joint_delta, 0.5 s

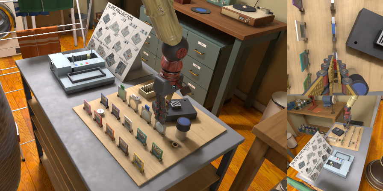R joints 4 45 30 74 0 31 -104, 671 -40 87, 0 0 -100, 98 18 0, 5. Torso joints 396. Base. Camera 226 -590 671, 44 69 -58, 87 -48 10

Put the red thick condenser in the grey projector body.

R499466497521500516502495 B500500500
